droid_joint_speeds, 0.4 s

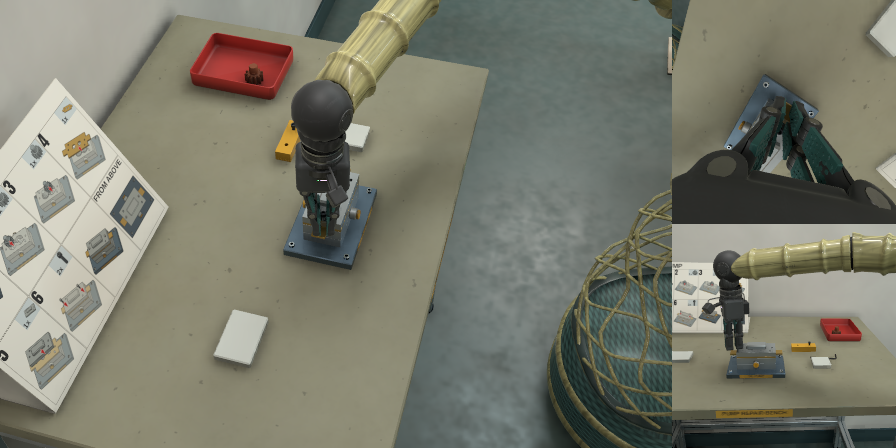R joints 112 3 65 63 121 81 -34, 875 142 96, 0 0 -100, 100 -6 0, 9. Torso joints 504. Camera 931 1039 1132, -6 -65 -76, -100 8 0

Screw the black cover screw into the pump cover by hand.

[0.10, -0.09, -0.30, -0.13, 0.29, -0.09, 1.91, 1.00, 0.000]
